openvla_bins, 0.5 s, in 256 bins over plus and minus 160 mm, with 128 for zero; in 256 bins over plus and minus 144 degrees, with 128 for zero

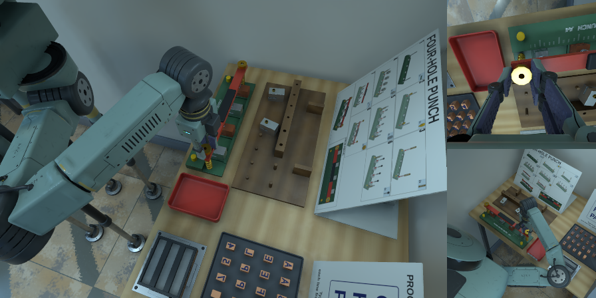R -46 -4 678, 7 52 85, 45 -78 44, 28. Base. Camera 687, -7 -52 -85

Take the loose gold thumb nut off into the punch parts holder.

128 127 126 126 111 100 19 128 128 128
